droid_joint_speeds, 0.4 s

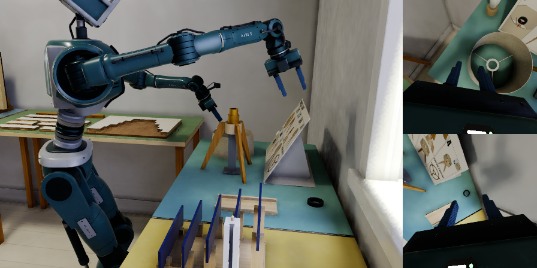R joints 106 20 -98 36 91 -77 135, 715 -257 377, 43 -4 -90, 79 -46 40, 56. L joints 59 50 -65 91 -136 67 41, 609 318 156, 57 11 -82, 3 -99 -12, 38. Torso joints 435. Base. Camera 171 -1374 553, 20 94 -27, 98 -20 1

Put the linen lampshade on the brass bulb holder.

[-0.02, -0.01, 0.00, -0.03, -0.01, 0.02, -0.01, 0.49, -0.04, -0.13, -0.01, -0.18, -0.15, -0.02, 0.19, 0.66, 0.000, 0.000, 0.000, 0.000]
